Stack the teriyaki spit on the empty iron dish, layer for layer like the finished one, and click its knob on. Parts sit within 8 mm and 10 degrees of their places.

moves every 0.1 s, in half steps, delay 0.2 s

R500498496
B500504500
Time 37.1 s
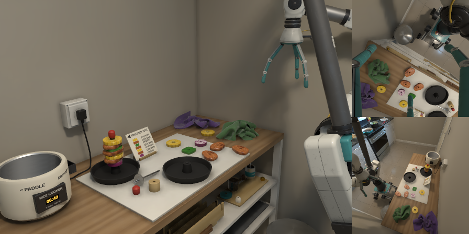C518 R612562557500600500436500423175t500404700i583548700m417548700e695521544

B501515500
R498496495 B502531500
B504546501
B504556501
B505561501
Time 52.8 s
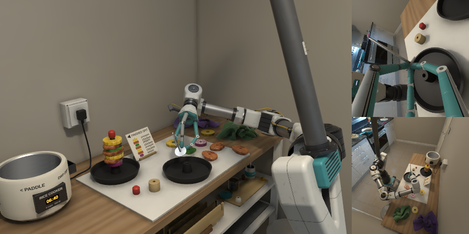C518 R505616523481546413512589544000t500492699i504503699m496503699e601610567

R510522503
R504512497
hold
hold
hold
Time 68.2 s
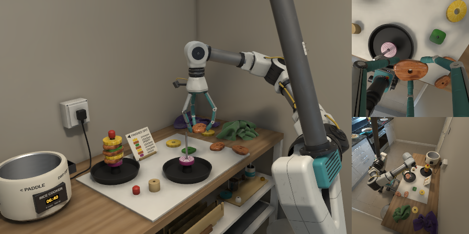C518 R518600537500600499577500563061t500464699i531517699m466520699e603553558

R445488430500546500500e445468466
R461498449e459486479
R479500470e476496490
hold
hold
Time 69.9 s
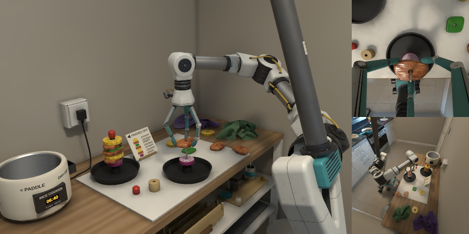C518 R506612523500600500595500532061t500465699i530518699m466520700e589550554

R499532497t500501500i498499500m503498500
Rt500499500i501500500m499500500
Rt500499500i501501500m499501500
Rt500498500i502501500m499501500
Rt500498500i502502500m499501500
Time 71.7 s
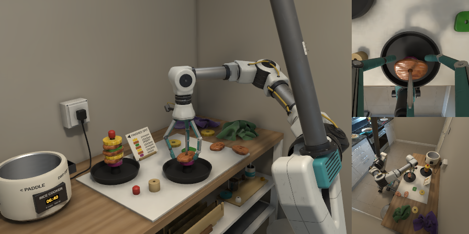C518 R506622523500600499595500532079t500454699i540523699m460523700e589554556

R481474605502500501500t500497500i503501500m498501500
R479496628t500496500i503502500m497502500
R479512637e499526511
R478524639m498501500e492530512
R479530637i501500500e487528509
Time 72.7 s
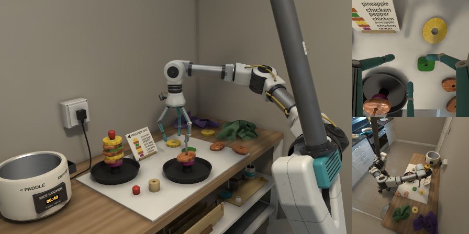C518 R499622564500600499595500532086t500450699i543525699m457525700e588560558

R481538609
R487534581
R493528555
R496516530
hold
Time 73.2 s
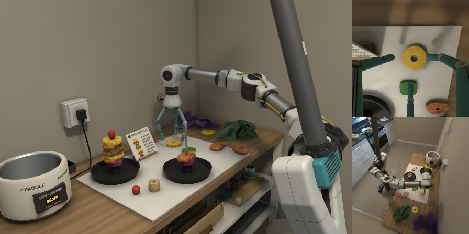C518 R495631589500600499595500532086t500450699i543525699m457525700e579567558

hold
hold
hold
R502504496
R502510496
R502522496
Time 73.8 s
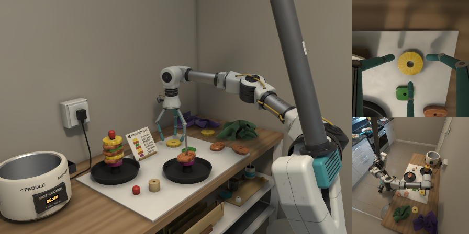C518 R494633592500600500595500532086t500450699i543525699m457525700e577569558

R502530496t500503500i497499500m502498500
R500530496t500505500i496498500m504497500
R503526495t500505500i496498500
Rt500501500i498499500m502499500
R502508496t500506500i493495499m507496499
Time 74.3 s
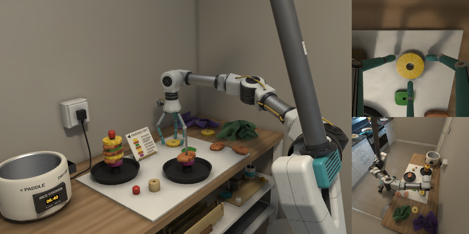C518 R494637592500600500595500532082t500453699i541524699m459523700e578571559

Rt500502500i498499500m502499500
Rt500504500i496497500m505497500
Rt500508499i491495499m510495499
R502494496t500509499i489494498m511494498
R502486496t500509499i489494498m511494498
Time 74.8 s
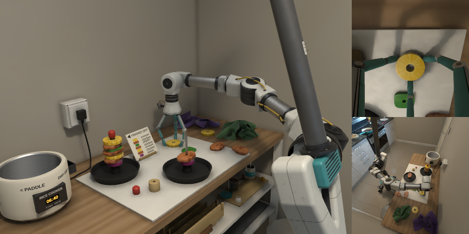C518 R494639592500600500595500532071t500458699i536521699m464521699e578572559

R501472494
R503448481m511494498
R507428463
R512414435
R519410409e531450496
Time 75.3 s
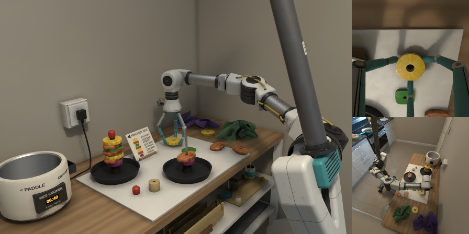C518 R495635591500600500595500532066t500461699i534520699m466520699e579571559

R521412390
R522416384
R523416382
R524416380
R522416379
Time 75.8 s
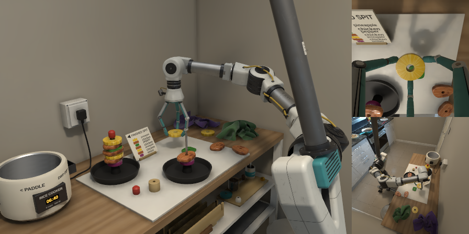C518 R497620576499600501595500532066t500461699i534520699m466520699e585561558

R522416379
R522416379e506454479
R524420380
R525430374
R524442371
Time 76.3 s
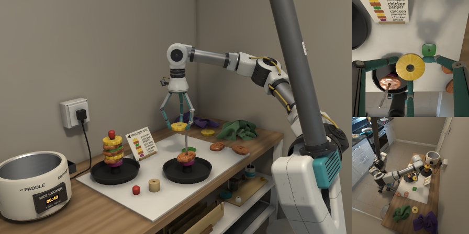C518 R502603551500600501595500532066t500461699i534520699m466520699e589552555

R524464376
R522482384
R519494409
R513498433
R508498462
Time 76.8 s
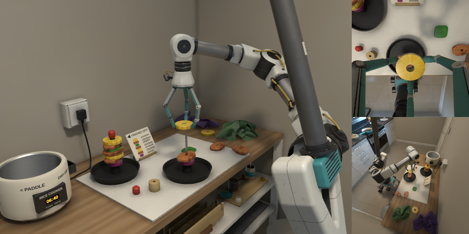C518 R507594528499600501595500532066t500461699i534520699m466520699e590545551

R504498479
R503498490498500499500
hold
hold
hold
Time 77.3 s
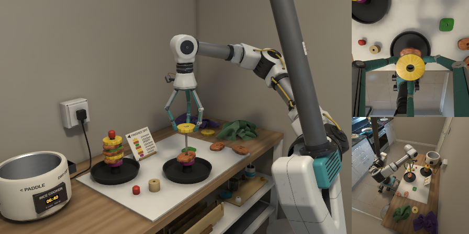C518 R508595521500600500595500532066t500461699i534520699m466520699e590544550

R498508499e503504504
R498518499e503504504
R498534499e502514510
R499548497e504522515
R499572497e501532521
R499590497
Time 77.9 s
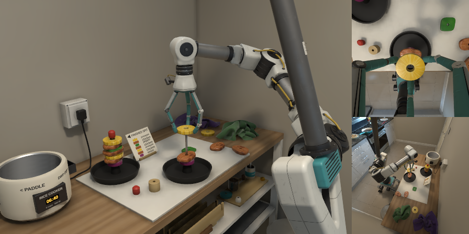C518 R508597521500600500595500532066t500461699i534520699m466520699e590544550

R499594497
R501586498
R502568496
R502548496t500506499i492495499m508496499
R502528496t500502500i497498500m503499500
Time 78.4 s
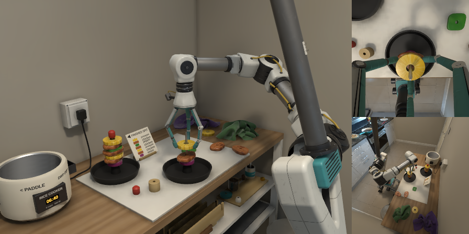C518 R508612522500600500595500532066t500461699i534520699m466520699e590550554

Rt500499500i501500500m499500500
R499504497t500498500i501501500m499500500
Rt500498500i502501500m498501500
Rt500498500i502501500m498501500
Rt500495500i505503500m495503500
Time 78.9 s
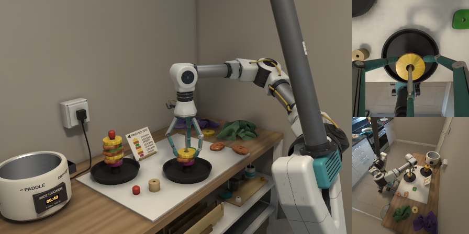C518 R508620522500600500595500532069t500459699i536521699m464521699e590553556

Rt500494500
hold
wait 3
R502486496
R503476499
R511462514
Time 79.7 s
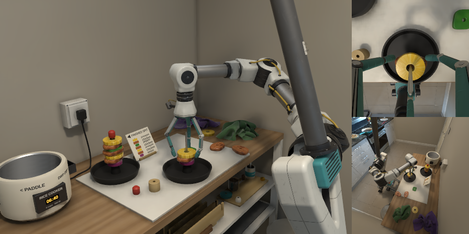C518 R508620521500600500595500532082t500453699i541524699m459523699e590553556

R523456534i501500500
R543464566e555502514
R558478589t500499500m499501500
R568500605500498500500
R573518610
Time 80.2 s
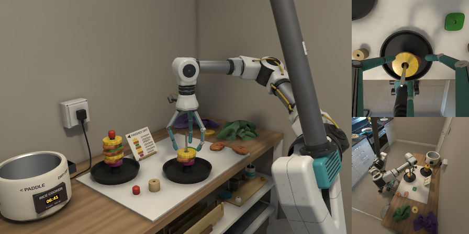C518 R511614526500600500595500532082t500452699i541524699m459523699e594552556

R572532612
R573540610503498499500e586548525
R571542609503496499500e581542518
R571544609
R571546609
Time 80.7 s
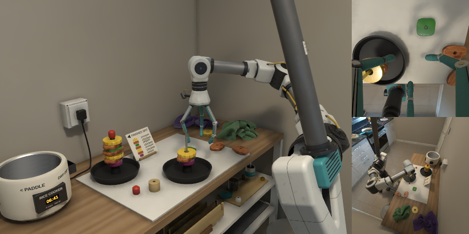C518 R522617545500600499594501533083t500452699i541524699m459524699e611559562

R570546606500498500500
R564546599500498500500
R556544584
R542538563503498499500
R528528543e524516501
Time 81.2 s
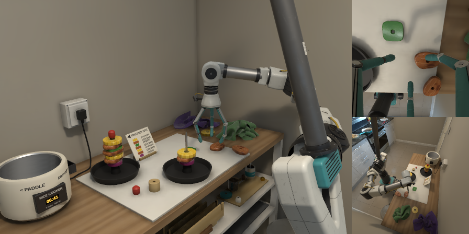C518 R537627569500600499594501535083t500452699i541524699m459524699e626568565

R516516521
hold
hold
hold
hold
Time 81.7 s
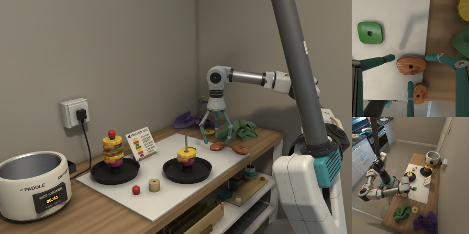C518 R543632578500600500593500536083t500452699i541524699m459524699e631571565

hold
R501502498
R501510498
R501522498
R502530496t500503500i497499500m502498500
R500530496500498500500t500505500i496498500m504497500
